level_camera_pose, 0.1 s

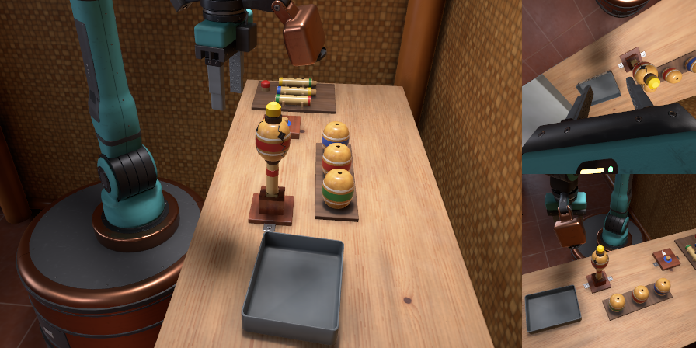R -53 310 684, 0 100 0, 36 1 93, 60. Camera 616, 0 56 83, 100 0 0
R487577421500600500536501593060

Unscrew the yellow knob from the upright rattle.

R495575430500600500549500587060
